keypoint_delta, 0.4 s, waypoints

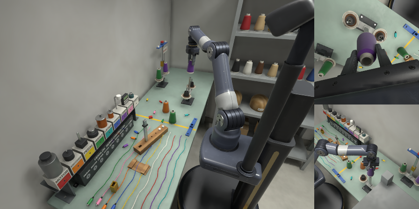R 248 479 1245, 0 100 -1, 37 -1 -93, 41. Base. Camera 830, -1 57 82, 100 2 0

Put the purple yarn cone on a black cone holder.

R531552572502499496498500506
